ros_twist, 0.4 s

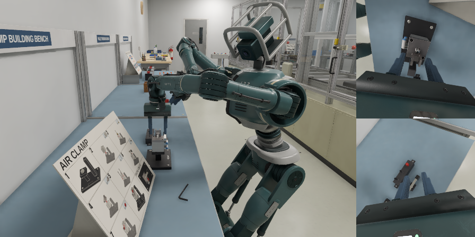R 353 -239 201, 35 -59 -73, -86 -51 0, 30. L 474 -11 139, 0 -1 -100, 98 -21 0, 50. Base. Camera 661 1001 517, -25 -92 -30, -97 26 0

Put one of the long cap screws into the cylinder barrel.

right_twist: {linear: {x: 0.196, y: 0.021, z: -0.141}, angular: {x: 0.83, y: 0.70, z: 0.68}}
right_gripper: {position: 0.030}
left_twist: {linear: {x: -0.028, y: 0.110, z: 0.102}, angular: {x: 0.00, y: 0.00, z: 0.00}}
left_gripper: {position: 0.050}
cmd_vel: {linear: {x: 0.000, y: 0.000}, angular: {z: 0.000}}
